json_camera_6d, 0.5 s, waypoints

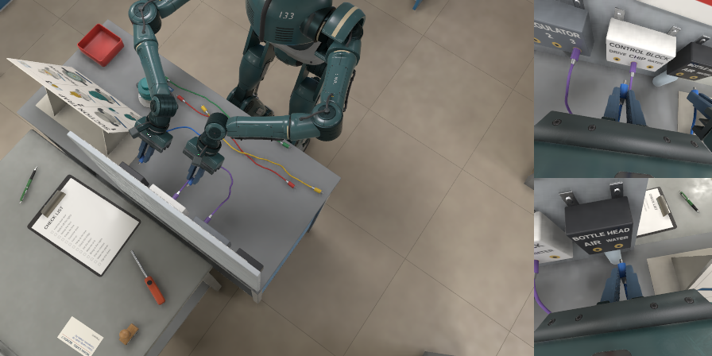R -386 -68 1491, -43 66 61, -81 -58 6, 12. L -223 0 1439, -41 68 60, -79 -60 14, 13. Base. Camera 2431, 2 -30 -95
{"right": {"position": [-0.386, -0.068, 1.491], "rotation": [-0.396, 0.467, -0.791, -0.810, -0.583, 0.061], "gripper": 0.012}, "left": {"position": [-0.223, 0.000, 1.439], "rotation": [-0.452, 0.423, -0.785, -0.792, -0.595, 0.136], "gripper": 0.013}, "base": [0.000, 0.000, 0.000]}

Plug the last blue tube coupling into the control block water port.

{"right": {"position": [-0.396, -0.056, 1.488], "rotation": [-0.396, 0.467, -0.791, -0.810, -0.583, 0.061], "gripper": 0.000}, "left": {"position": [-0.223, -0.001, 1.439], "rotation": [-0.452, 0.423, -0.785, -0.792, -0.595, 0.136], "gripper": 0.000}, "base": [0.000, 0.000, 0.000]}
